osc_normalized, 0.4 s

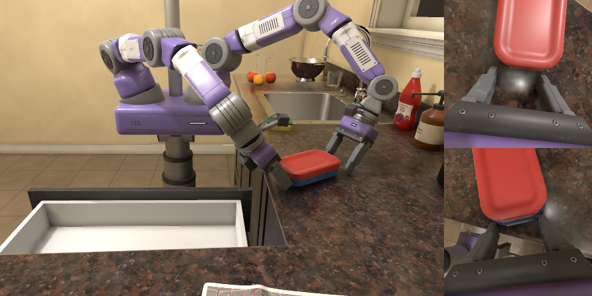R 463 300 930, -24 55 -80, 92 40 0, 70. L 381 489 929, 20 -46 -87, -92 -40 0, 70. Camera 1123 138 1304, -91 3 -41, 3 100 2

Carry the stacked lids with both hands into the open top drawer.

[0.025, -0.008, 0.003, -0.001, -0.001, 0.087, -0.49, -0.036, -0.047, -0.003, 0.001, 0.000, 0.089, -0.50]
